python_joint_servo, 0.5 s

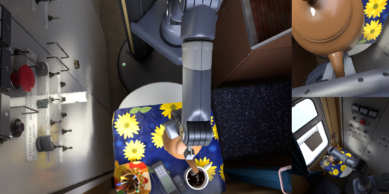R joints 51 30 76 -8 89 158, 294 -340 200, -28 12 -95, -46 -89 2, 17. Torso joints 380. Camera 307 -480 1079, -16 15 -98, 77 63 -3
arm.servo_j([0.893, 0.525, 1.332, -0.140, 1.560, 2.753])
arm.gripper.move(0.017)
torso.move(0.380)

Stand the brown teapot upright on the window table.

arm.servo_j([0.991, 0.313, 1.654, -0.003, 1.123, 2.648])
arm.gripper.move(0.000)
